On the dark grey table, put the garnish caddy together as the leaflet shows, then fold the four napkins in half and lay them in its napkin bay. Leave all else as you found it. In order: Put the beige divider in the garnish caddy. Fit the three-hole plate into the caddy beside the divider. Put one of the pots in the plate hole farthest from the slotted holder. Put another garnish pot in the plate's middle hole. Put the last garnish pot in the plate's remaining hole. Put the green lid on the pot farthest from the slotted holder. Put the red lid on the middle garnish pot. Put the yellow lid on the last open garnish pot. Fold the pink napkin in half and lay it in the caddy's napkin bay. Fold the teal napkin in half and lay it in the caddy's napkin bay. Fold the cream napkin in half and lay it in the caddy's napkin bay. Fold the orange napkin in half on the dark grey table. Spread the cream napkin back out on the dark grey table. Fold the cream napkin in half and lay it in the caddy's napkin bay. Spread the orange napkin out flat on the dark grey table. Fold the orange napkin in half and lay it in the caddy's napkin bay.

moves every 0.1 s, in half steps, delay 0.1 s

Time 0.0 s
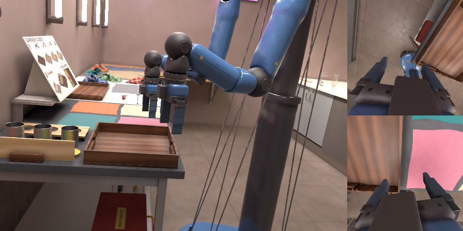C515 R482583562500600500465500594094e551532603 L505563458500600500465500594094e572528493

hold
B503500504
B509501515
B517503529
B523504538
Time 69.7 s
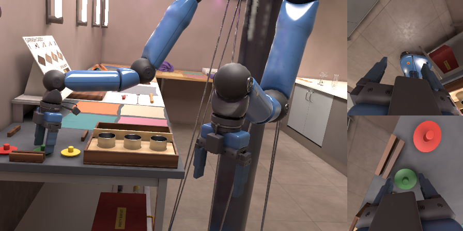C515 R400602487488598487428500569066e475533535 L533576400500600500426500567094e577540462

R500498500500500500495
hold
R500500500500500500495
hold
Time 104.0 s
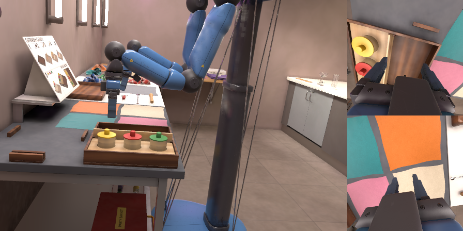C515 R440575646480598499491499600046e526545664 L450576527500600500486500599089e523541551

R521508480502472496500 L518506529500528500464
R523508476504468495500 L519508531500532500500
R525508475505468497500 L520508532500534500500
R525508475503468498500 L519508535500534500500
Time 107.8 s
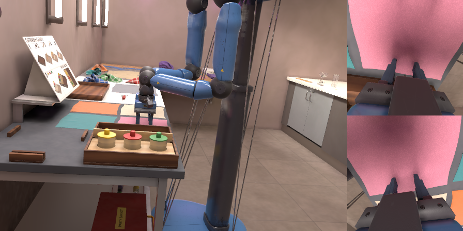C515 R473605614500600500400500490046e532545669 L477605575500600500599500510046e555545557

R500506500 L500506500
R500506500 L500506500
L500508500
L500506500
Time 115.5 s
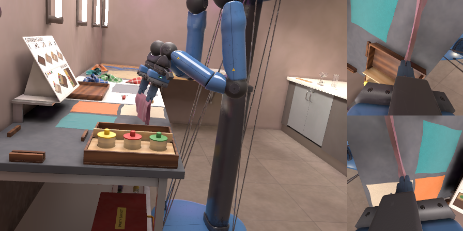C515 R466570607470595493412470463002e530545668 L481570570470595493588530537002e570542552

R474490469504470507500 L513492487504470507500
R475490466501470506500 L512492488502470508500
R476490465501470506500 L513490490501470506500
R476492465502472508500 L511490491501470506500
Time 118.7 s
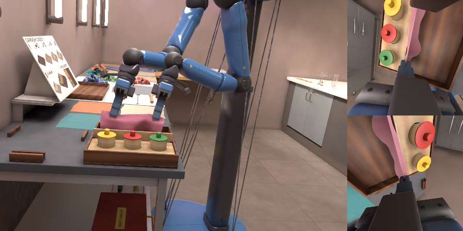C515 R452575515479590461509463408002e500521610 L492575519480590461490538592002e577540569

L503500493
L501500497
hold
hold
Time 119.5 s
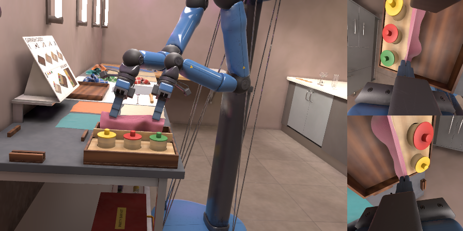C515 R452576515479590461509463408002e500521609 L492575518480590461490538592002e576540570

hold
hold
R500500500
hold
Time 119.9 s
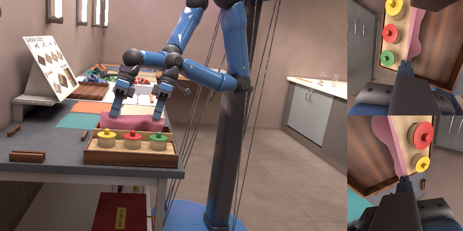C515 R452575515479590461509463408002e500521609 L492575518480590461490538592002e576540570

hold
R500500500500498496500 L501498502502498496500
R500500500501496490500 L501498502502496492500
R498500501502494485500 L500500500501494486500
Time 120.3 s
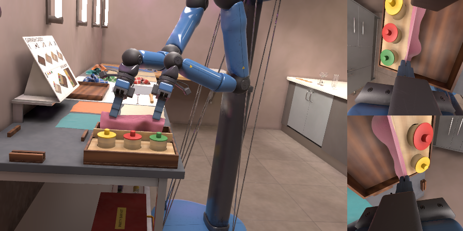C515 R452575515483591461509462408002e499520609 L492575519483591462490537592002e575540569

R498502501503492482500 L498502501502492480500
R498504504503490477500 L498504504503490475500
R498508508503490475500 L498508508503490475500
R498514515502494485500 L498516515502494485500
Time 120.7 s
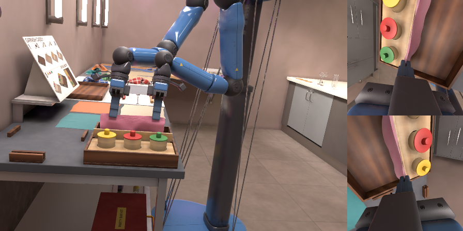C515 R452577516501593463509463408002e492514606 L492576520502593463490537592002e565543564

R498522524 L498522524
R500526531 L500524531503500501500
R500524531502500499500 L498524532
R498524532 L497526530503500501500
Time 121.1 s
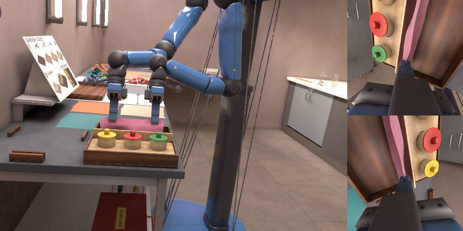C515 R452582522504593464509464407002e492517610 L491582526504593464490536593002e566543562

R495526531503500501500 L496528528
R494530529 L496528528503500501500
R495528526503498501500 L496528528
R499528529 L499526529503500501500
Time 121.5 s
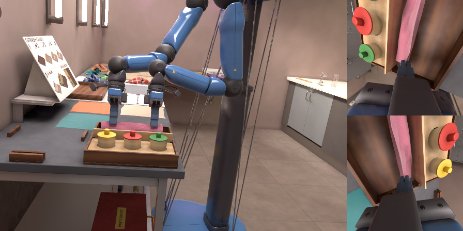C515 R451588528504594465510465407002e493521614 L490588532504594465490535593002e567543561

R499526529503500501500 L499526529504500500500
R499528529 L499526529
R496526528 L496528528503500501500
R496528528503500501500 L496528528
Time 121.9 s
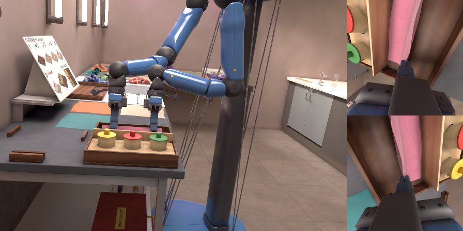C515 R450595535504594467510466406002e494525618 L490594538504594467490533594002e567543559

R497526525 L496526528503500501500
R498526524503500501500 L498524524
R499522522 L499520522503500501500
R498514515503500501500 L498514515503500501500
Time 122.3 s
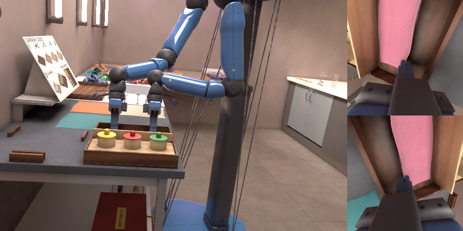C515 R450600540503595468510468406002e495527621 L489600544504595468490532594002e567543558

R497508511 L499510510503500501500
R498508508 L500508507
R500506507 L500506507
R500502504
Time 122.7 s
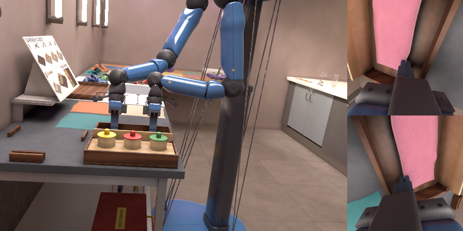C515 R449602542503595469510469405002e495527622 L489602546503595469490531595002e567543557

L499500503
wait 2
R502500499500500500514 L500500500500500500514
hold
R500500500
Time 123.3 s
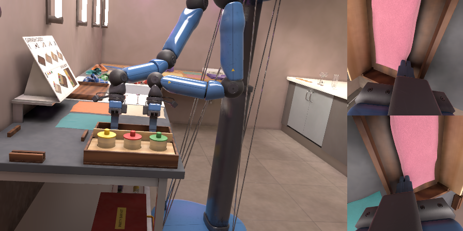C515 R449602542503595469510469405002e495527622 L489602546503595469490531595002e566543557

hold
hold
hold
hold
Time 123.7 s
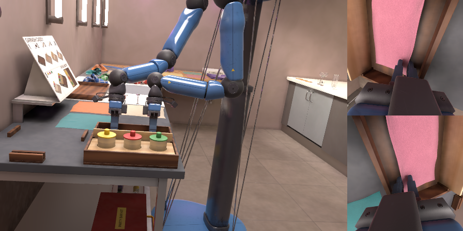C515 R449602542503595469510469405016e495527622 L489602546503595469490531595016e566543557

hold
R501496502 L501496502
R500490504 L500490504
R498480508 L500480507
R499472510 L499472510
R500464512 L500462512
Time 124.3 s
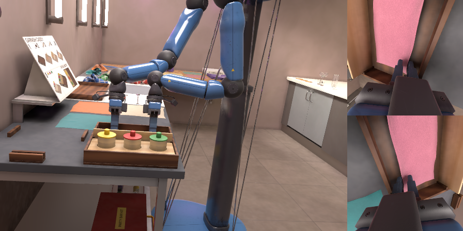C515 R449599543503595469510469405016e496529624 L489599547503595469490531595016e566543557

R498456513 L498456513
R497456511 L499458510
R501464509 L498462508
R501474506 L499472505
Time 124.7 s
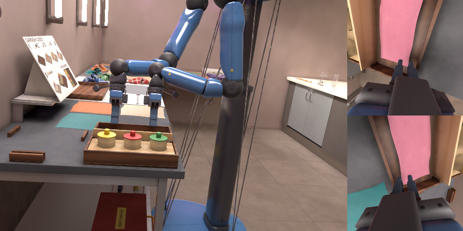C515 R449590546503595469510469405016e497531627 L489590550503595469490531595016e565543556

R499482503 L499482503
R499486503 L499486503
R499486503 L500488504
R499490503 L501492502
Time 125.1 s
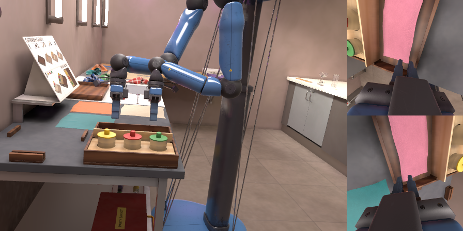C515 R449586547503595469510469405016e497531627 L488586551503595469490531595016e564543556

R500496500
hold
hold
hold
R494498509502506499530 L494498501501504502530
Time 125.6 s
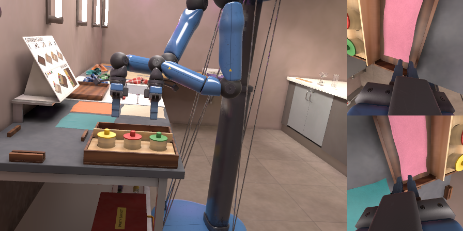C515 R449585547503595469510469405016e497531627 L488585551503595469490531595016e564543556

R484498519503512501500 L486498504503512501500
R477498531503518501500 L477496505504518500500
R469496542504524500500 L469494507504524500500
R463494551504530500500 L461494510504530500500
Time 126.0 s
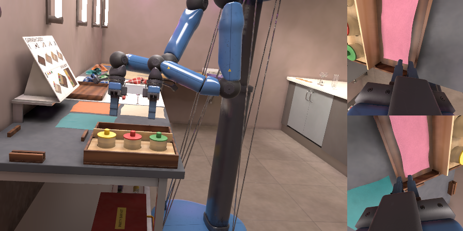C515 R445585552500596471500471404022e497532630 L485584551500596472500528596027e561544557

R461494555506534499500 L457494510504534500500
R460496557506534499500 L452494510504534500500
R462494556506534499500 L450494510506534499500
R463494555506534499500 L450494510506534499500
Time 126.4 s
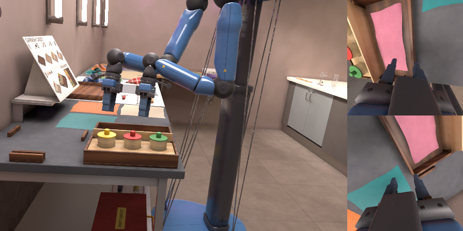C515 R436583564494597476475475407046e496534635 L475583554494597476525525594046e554545558

R463494555506534499500 L448494511506534499500
R466496556508534498500 L446496512506536499500
R469498552508536498500 L446498512506536499500
R470502551505536497500 L445500510505534497500
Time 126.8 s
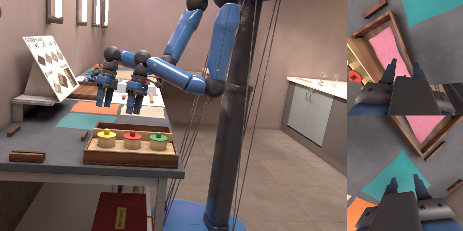C515 R428582577490598483450480416046e495535638 L463582556490598483550520584046e544545559

R472504550505534497500 L443502511505534497500
R471506548507534496500 L442504512505534497500
R473508544506534494500 L441508510504534495500
R477510542504534495500 L439510511506534494500
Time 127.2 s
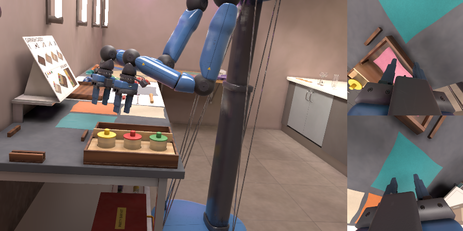C515 R422583588489599490429485431046e492534640 L450583559489599489571515569046e532543560

R476512541504534495500 L439512511506534494500
R477514540506534494500 L437514513504534495500
R476514538506534494500 L437516515504534495500
R480516536503534493500 L437516515504534495500
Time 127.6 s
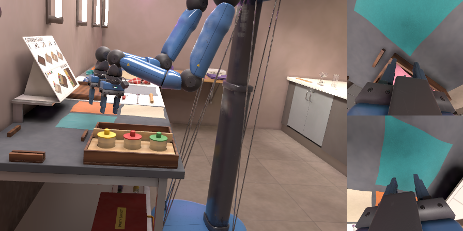C515 R417586597492600496413491452046e489533641 L436586561492600496587509548046e517539560

R480518536503534493500 L437516515504534495500
R480518533503534493500 L436516518503534493500
R481520530503534493500 L435520521501534495500
R483532529501532495500 L440530520501532495500
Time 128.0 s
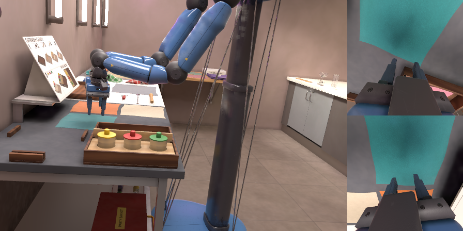C515 R412591604497600499403497477046e484531642 L421591565497600500597503523046e501531562

R484542524501528495500 L448542518501528495500
R492544514 L470544512
R498540504500504500500 L492540502500504500500
R502530499 L502530499
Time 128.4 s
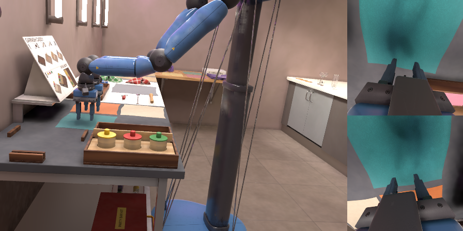C515 R409600609500600501400500493046e481529642 L412600568501600500600499507046e489523563

R503518498 L502518499
R502512499 L502512499
R500510500 L500512500
R500506500
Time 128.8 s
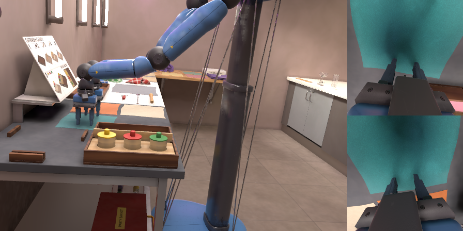C515 R409604608500600500400500493046e480528642 L412604568501600500600499507046e488522563

R500502500
hold
L503500501
hold
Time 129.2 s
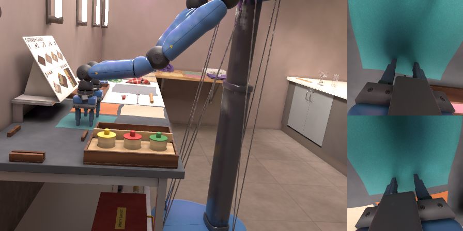C515 R409605608500600500400500493046e480528642 L412605568501600500600499507046e488522563

hold
R500500500 L500500500
R500504500 L500504500
R500506500 L500506500
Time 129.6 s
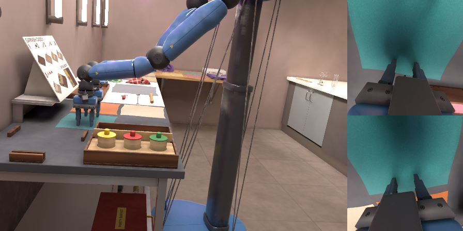C515 R409605608500600500400500493046e480528642 L412605568501600500600499507046e488521563

R500506500 L500506500
R500506500 L500508500
L500510500
L500508500500500500500
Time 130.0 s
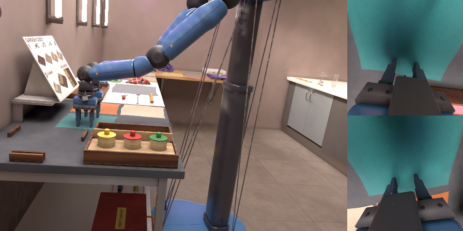C515 R409606608499600500400500493046e479528642 L412606568500600500600500507046e487521563

R500508500
hold
hold
R500506500500500500493 L500508500500500500493
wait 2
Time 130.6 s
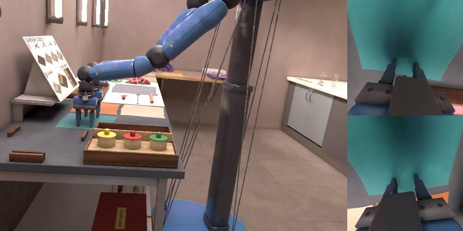C515 R409606608500600500400500493046e479528642 L412606568500600500600500507045e487521563

R500506500500500500504
R500508500500500500493 L502508499502500499493
hold
R500506500 L500508500500500500493
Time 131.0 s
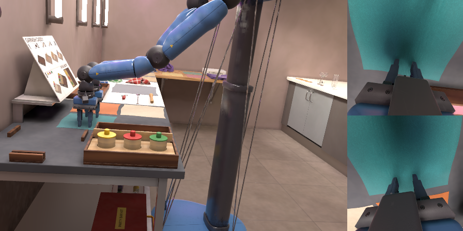C515 R410606608500600500400500493039e479528642 L412606568500600500600500507033e487521563

R500506500500500500504
R498508501500500500493 L502508499500500500493
hold
L500508500502500499493
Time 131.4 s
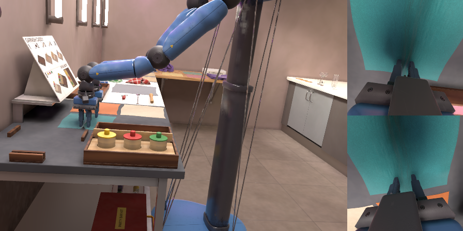C515 R410606608500600500400500493033e479528642 L412606568500600500600500507021e488521563

R500508500500500500504
R500506500500500500504 L499510498500500500494
R498506501500500500504
R498508501 L502508499500500500497
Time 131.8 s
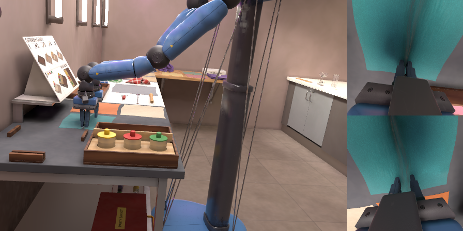C515 R410606608500600500400500493026e479528642 L412606568500600500600500507009e487521563

R498508501500500500504
R500508500500500500504 L502510499502500499497
R500506500
R498506501500500500504 L502510499499500498500
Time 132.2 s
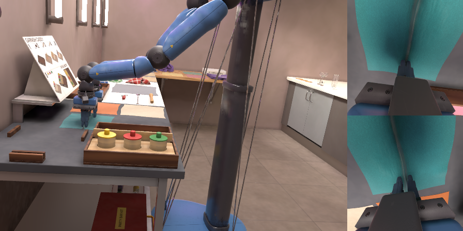C515 R410606608500600500400500493016e479528642 L412606568500600501600500507002e487521563

R498508501 L502510499499500498504
R498508501500500500504
hold
R498506501500500500504
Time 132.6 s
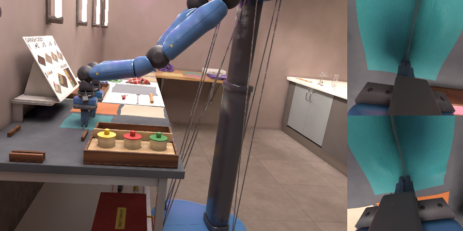C515 R410606608500600500400500493006e479528642 L412606568500600500600500507002e487521563

L502512499
R498508501502500499504
L502510499
R500508500500500500500
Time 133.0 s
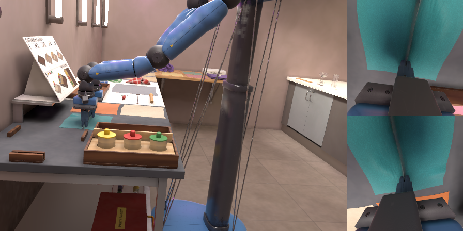C515 R410606608500600500400500493002e479527642 L412606568500600500600500507002e487521563

hold
hold
hold
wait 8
R498502501 L502504499500502500500
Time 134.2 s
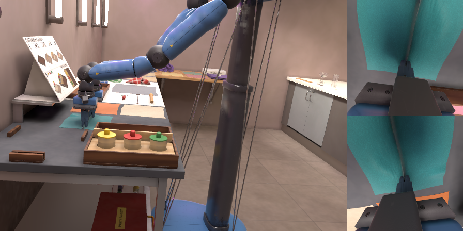C515 R410606608500600500400500493002e479528642 L412606568500600500600500507002e487521563

R498496501501502502500 L502496499501502502500
R500484500499502503500 L502484499499500503500
R502472499500500504500 L500472500500500504500
R503462501500500507500 L503462501500500507500
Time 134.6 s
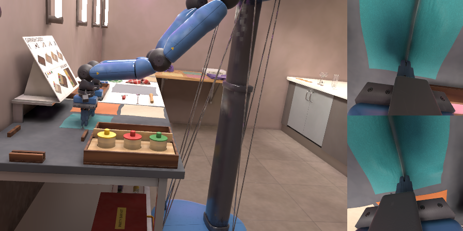C515 R409603608498600500400498494002e482530643 L412603568498600500600502506002e491524563

R503456501500500507500 L503456501500500507500
R501452502501500509500 L501452502498500508500
R498448501500500512500 L497448499499500510500
R500446500498500513500 L499446498499500514500
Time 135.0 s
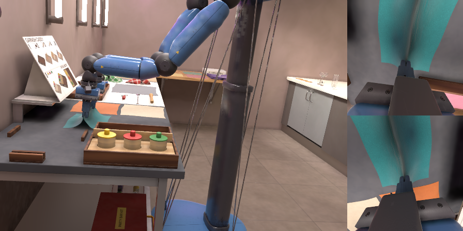C515 R410592609490600500401490494002e487533644 L412592568491600500599509506002e497529563

R500442500498500515500 L502442499498500515500
R502438499499498517500 L506438499499498517500
R502438496500494519500 L510436496499494517500
R503448486499486517500 L523448488498486515500
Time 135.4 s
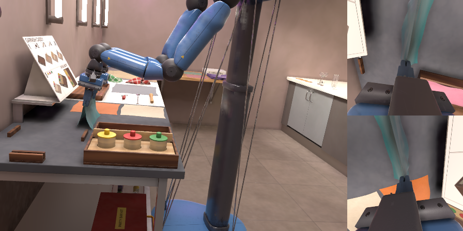C515 R410578608477597498403477492002e492536646 L413578568477597498597523508002e505534562

R505460478498478513500 L538460482498478515500
R507472473499474510500 L544472480498472513500
R507480470499472510500 L547482481498470508500
R509486469498470508500 L547488481497470507500
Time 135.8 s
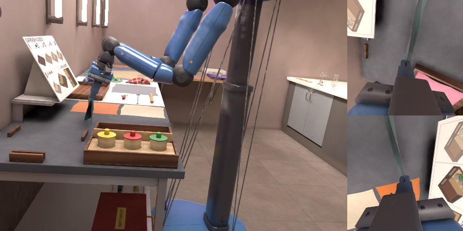C515 R411571602469595492409468474002e495537646 L422571564469595492591532526002e517539562

R509488469497470507500 L547490481496470505500
R511490468496470505500 L548490482498470504500
R510490466496470505500 L547490485498470504500
R510490463497470507500 L547492485496470505500
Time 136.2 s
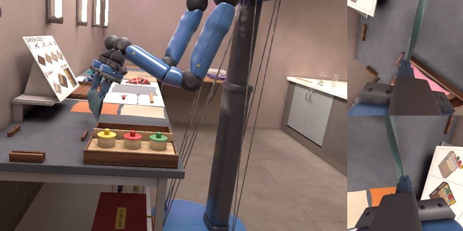C515 R413569595468593482419464454002e497537646 L433568560468593483581536546002e526542561

R510490463496470505500 L546492484496470505500
R514492461496470505500 L546492484496470505500
R514492458496470505500 L544492485498470504500
R516492453498470504500 L546492484498470504500
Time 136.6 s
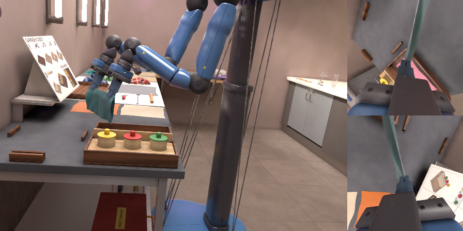C515 R416567586470591473433459438002e497537644 L443567556470591473567541562002e534544561

R518492449498470504500 L549492480498470504500
R522494444498470504500 L549494477498470504500
R525494440499470505500 L550496474499470503500
R528496434500470504500 L552498470499470503500
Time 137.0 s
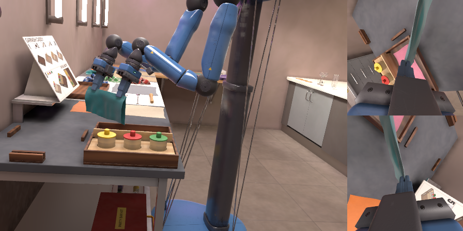C515 R421565573474590465451457425002e496536641 L454565551474590465550543575002e542545560

R532498429502470503500 L553498468499470503500
R534498425500470504500 L554500465502470503500
R535500423500470504500 L553500463502470503500
R537500423500472504500 L551500464502470503500
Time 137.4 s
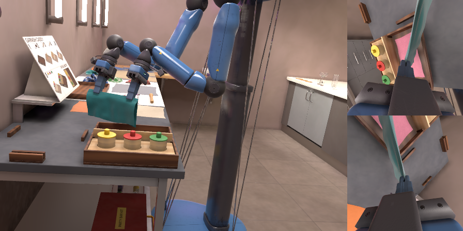C515 R428565557480590461471456415002e495533633 L466565544480590461530543585002e550545559

R537498423500472504500 L549500465500470504500
R538500425502472503500 L548500464499472503500
R540500427501474502500 L547502462500474500500
R541500428500476500500 L544502461502476499500
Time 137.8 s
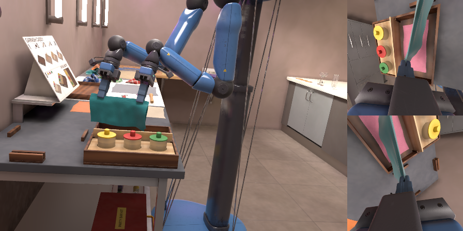C515 R436565540487590458490457410002e494529625 L477565535487590458510543590002e558544559

R542502430501478497500 L543502460501478497500
R541504433502480496500 L543504460501480495500
R540504438502482496500 L540506459503482493500
R537510442503484493500 L536510459503484493500
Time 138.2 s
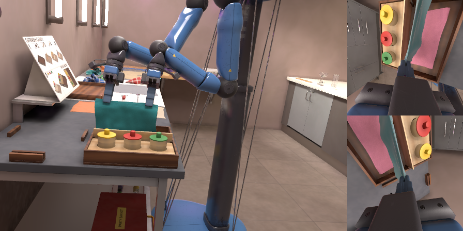C515 R446567525496591459504459409002e493522615 L486566526496591459497541591002e561544561

R531516448503486493500 L534518463504486495500
R522524463504492495500 L523526472504490495500
R513528478505496497500 L513528483504494495500
R506522487 L505522490
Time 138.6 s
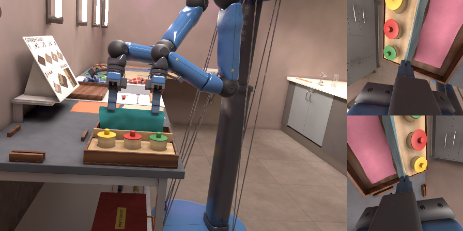C515 R451572516503592462509462408002e491514606 L491572519503592462491538592002e562544563

R503514493502498499500 L502516496502498499500
R502512496 L502512496
R500508496 L502508496502500499500
R502506499 L502506499
